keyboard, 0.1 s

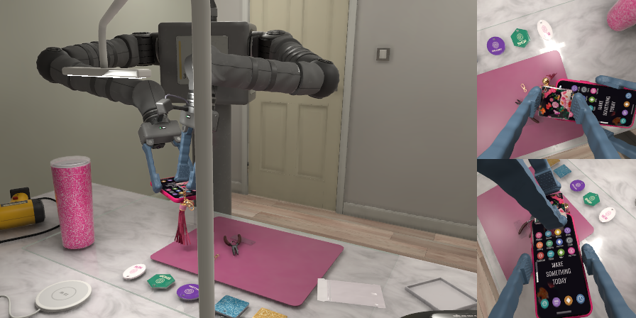R -154 309 966, 33 79 -52, -84 0 -54, 80. L -113 278 891, -18 98 -11, -53 0 85, 49. Camera 446, 0 25 97, 100 0 0

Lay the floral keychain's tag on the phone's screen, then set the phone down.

R> x10 L> a2 f4 w3 x4
